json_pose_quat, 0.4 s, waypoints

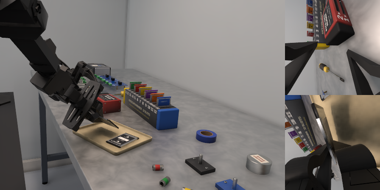R 403 24 41, 63 41 -66, -61 -26 -75, 4. L 472 322 59, 66 -61 -44, -30 32 -90, 66. Camera 158 -710 326, 45 85 -25, 89 -45 6
{"right": {"position": [0.403, 0.024, 0.041], "rotation": [0.374, -0.775, 0.477, -0.179], "gripper": 0.004}, "left": {"position": [0.472, 0.322, 0.059], "rotation": [0.216, -0.328, 0.782, -0.483], "gripper": 0.066}}

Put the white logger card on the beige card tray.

{"right": {"position": [0.405, 0.028, 0.029], "rotation": [0.378, -0.775, 0.474, -0.177], "gripper": 0.000}, "left": {"position": [0.442, 0.342, 0.123], "rotation": [0.220, -0.325, 0.778, -0.490]}}
